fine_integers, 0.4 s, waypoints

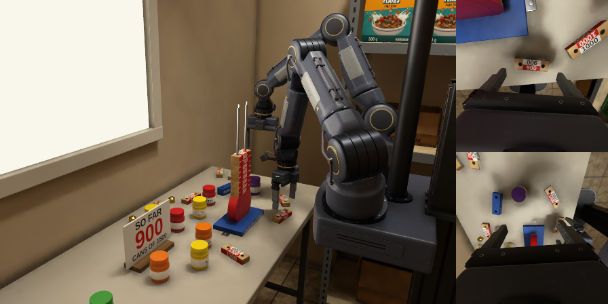R 462 -198 222, 0 0 -100, -100 -8 0, 107. L 326 -95 72, 0 0 -100, -19 -98 0, 107. Base. Camera -49 1068 626, 44 -85 -30, -89 -46 1
46178,-19833,22173,-23023,21349,56,10712,32600,-9459,7247,-31267,2956,65,10708,0,0,0

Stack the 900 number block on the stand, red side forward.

46167,-19820,22180,-23029,21353,43,10712,32893,-9399,5595,-31265,2954,66,10708,2,4,1
